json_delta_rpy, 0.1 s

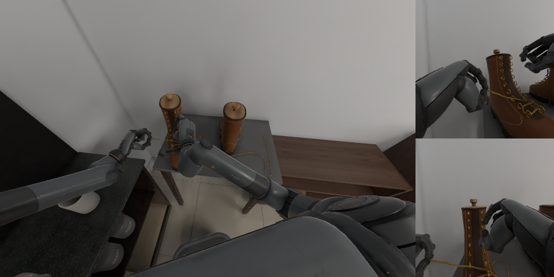R 574 -3 207, 77 36 -53, 63 -53 56, 3, tips 17 33 107, 25 61 109, 6 44 75, -13 40 67. L 594 121 148, 38 -76 -52, -75 8 -66, 0, tips 16 -39 108, 24 -51 109, 6 -45 65, -13 -42 58. Base. Camera 125 -21 630, 62 -17 -76, -27 -96 0

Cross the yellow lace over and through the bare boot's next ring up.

{"right": {"position": {"x": 1.2, "y": 2.1, "z": 6.3}, "rotation": {"roll": 2.5, "pitch": -1.3, "yaw": 0.4}}, "left": {"position": {"x": 2.1, "y": 0.8, "z": 7.6}, "rotation": {"roll": 1.7, "pitch": -3.6, "yaw": -0.8}}}
